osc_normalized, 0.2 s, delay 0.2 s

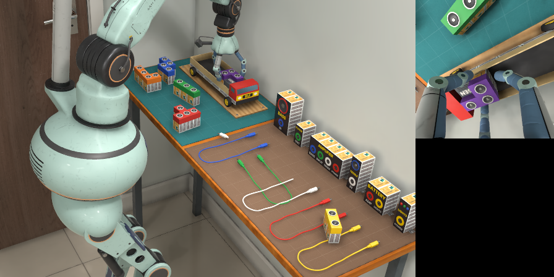R 476 172 91, 0 -2 -100, 85 53 -1, 67, tips 0 -32 147, 25 14 147, -55 32 147. Base. Camera -560 -1417 1104, 44 70 -56, 86 -50 4

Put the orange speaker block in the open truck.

[-0.088, 0.063, 0.138, 0.000, -0.001, -0.098, 0.05, 0.000, 0.000, 0.000, 0.000, 0.000, 0.000, 0.000, 0.000, 0.000, 0.000, 0.000, 0.000]
